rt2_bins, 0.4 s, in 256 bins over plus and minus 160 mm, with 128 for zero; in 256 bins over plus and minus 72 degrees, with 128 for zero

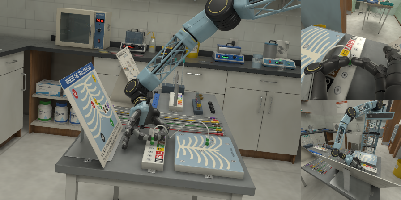R 692 -105 850, -13 91 -40, 99 14 1, 3, tips 0 -16 159, 30 95 176, 0 10 161, -30 95 176. Camera 908 1138 1298, -15 -96 -24, -99 13 9

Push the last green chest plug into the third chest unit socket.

0 128 128 128 128 128 128 255 128 127 129 128 130 127 128 130 131 128 130 127
